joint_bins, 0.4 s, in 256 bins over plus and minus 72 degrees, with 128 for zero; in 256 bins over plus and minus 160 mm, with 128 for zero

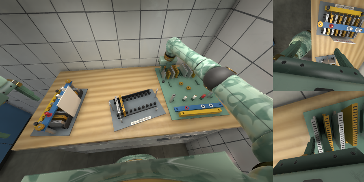R joints 78 21 -60 44 88 -98 48, 677 -266 62, 17 0 -98, 0 -100 0, 24. L joints 63 85 -31 139 156 -136 6, 301 343 248, 1 0 -100, 98 -18 1, 110. Torso joints 309. Base. Camera 152 -7 517, 61 -6 -79, -10 -100 0

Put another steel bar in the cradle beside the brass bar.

128 127 128 126 127 129 127 0 128 128 128 128 128 128 128 255 128 128 128 128
